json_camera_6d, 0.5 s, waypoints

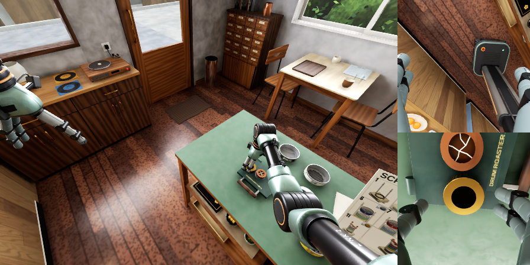R 266 159 845, 0 69 73, -67 54 -51, 84, tips 0 -55 146, 12 46 146, -12 47 146. L -367 17 411, 0 69 72, 100 -1 1, 126, tips 0 75 145, 12 -74 147, -12 -74 147. Base. Camera 782, 0 -69 -72
{"right": {"position": [0.266, 0.159, 0.845], "rotation": [0.747, 0.482, -0.458, -0.665, 0.544, -0.511], "gripper": 0.084, "thumb": [0.000, -0.055, 0.146], "index": [0.012, 0.046, 0.146], "middle": [-0.012, 0.047, 0.146]}, "left": {"position": [-0.367, 0.017, 0.411], "rotation": [-0.015, -0.723, 0.690, 1.000, -0.012, 0.009], "gripper": 0.126, "thumb": [0.000, 0.075, 0.145], "index": [0.012, -0.074, 0.147], "middle": [-0.012, -0.074, 0.147]}, "base": [0.000, 0.000, 0.000]}

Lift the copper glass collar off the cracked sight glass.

{"right": {"position": [0.280, 0.164, 0.832], "rotation": [0.747, 0.482, -0.458, -0.665, 0.543, -0.512], "gripper": 0.055, "thumb": [0.000, -0.038, 0.136], "index": [0.012, 0.034, 0.133], "middle": [-0.012, 0.034, 0.133]}, "left": {"position": [-0.366, 0.017, 0.411], "rotation": [-0.015, -0.724, 0.690, 1.000, -0.011, 0.010], "gripper": 0.126, "thumb": [0.000, 0.075, 0.145], "index": [0.012, -0.074, 0.147], "middle": [-0.012, -0.074, 0.147]}, "base": [0.000, 0.000, 0.000]}
